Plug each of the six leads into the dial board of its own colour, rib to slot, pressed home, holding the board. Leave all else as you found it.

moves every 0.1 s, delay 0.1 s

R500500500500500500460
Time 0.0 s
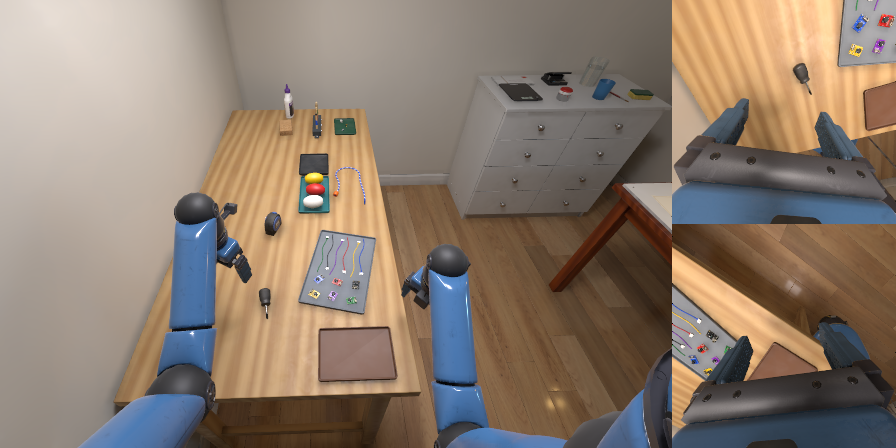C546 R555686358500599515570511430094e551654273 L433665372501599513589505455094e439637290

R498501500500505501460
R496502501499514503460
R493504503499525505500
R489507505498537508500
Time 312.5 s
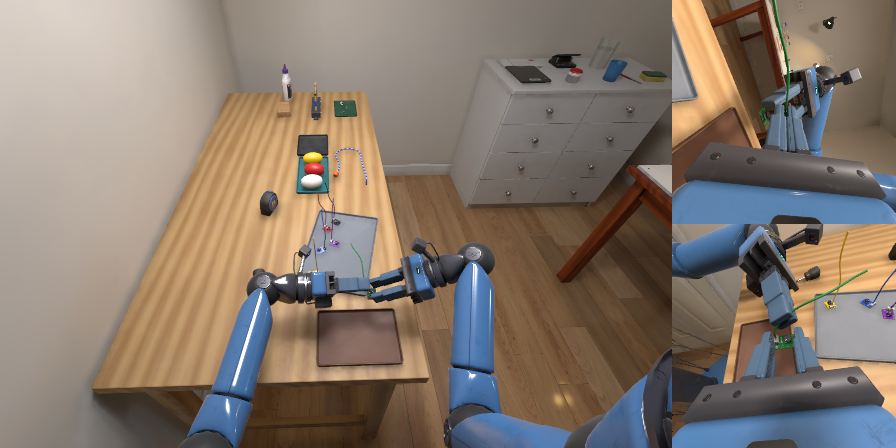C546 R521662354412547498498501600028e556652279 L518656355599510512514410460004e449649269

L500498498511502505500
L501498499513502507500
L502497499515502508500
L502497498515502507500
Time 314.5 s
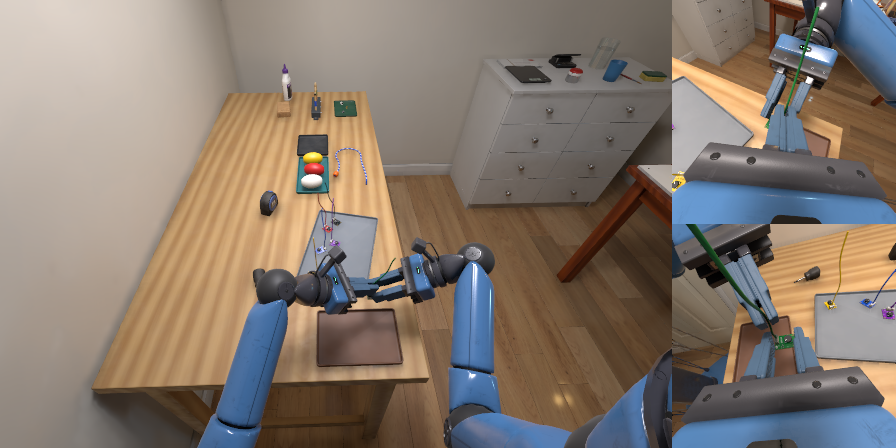C546 R521662354412547498498501600028e556652279 L521653351581548534534509406004e452652259

L501500497514499507500
L501500497513499507500
L501500497512499506500
L501500498511499505500
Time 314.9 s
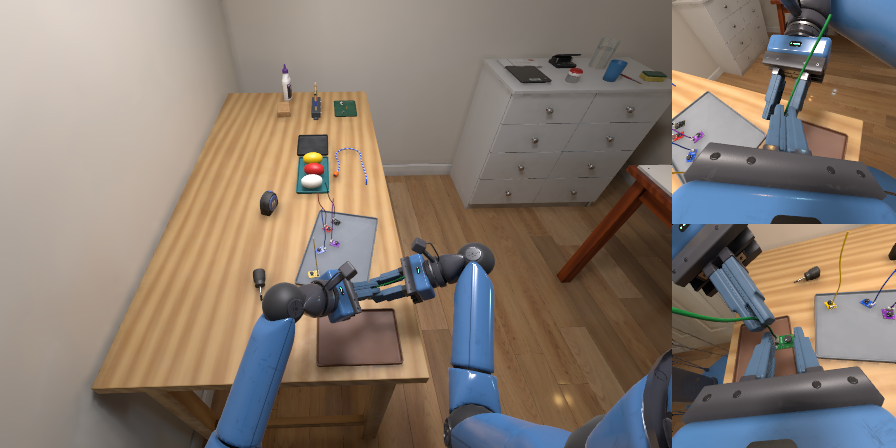C546 R521662354412547498498501600028e556652279 L521653350575548545532533411004e451654253

L500500498508500504500
hold
L500500501498500499500
L500500502492500496500
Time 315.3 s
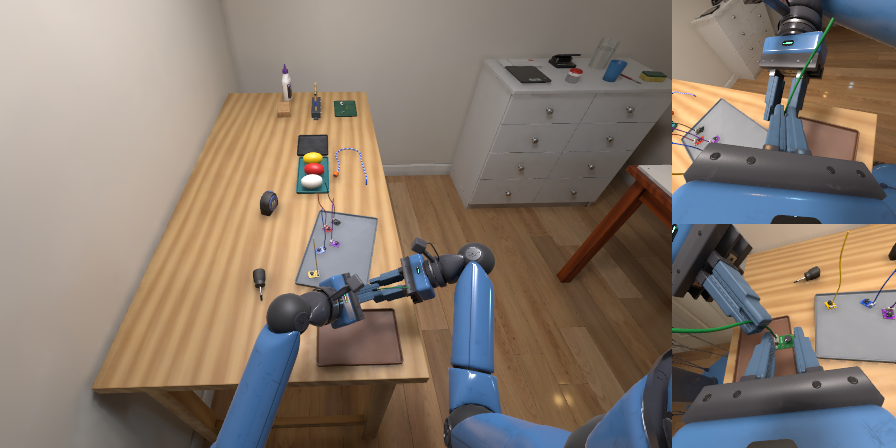C546 R521662354412547498498501600028e556652279 L522653349572547551531545416004e451655250

L499500502488501494500
L499499503486501493500
L499500503486500493500
L499500503486500493500
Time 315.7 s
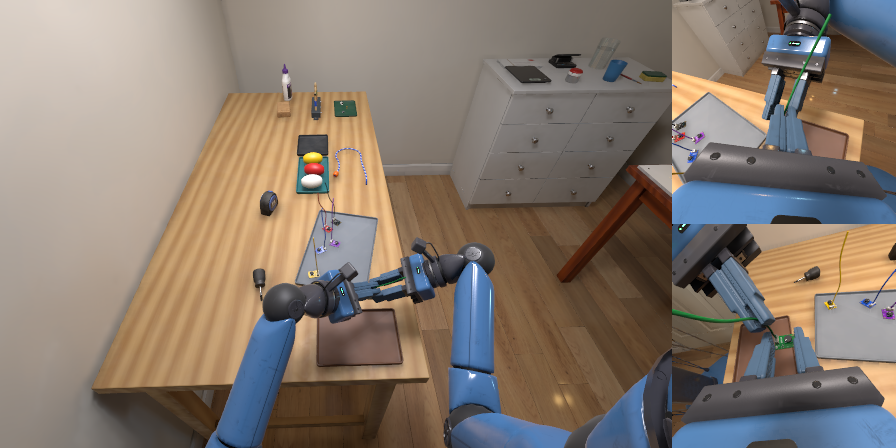C546 R521662354412547498498501600028e556652279 L521653350576548543533528410004e451654255

L499500502487501493500
L499499502489501494500
L499500501491500495500
L500500501494500496500
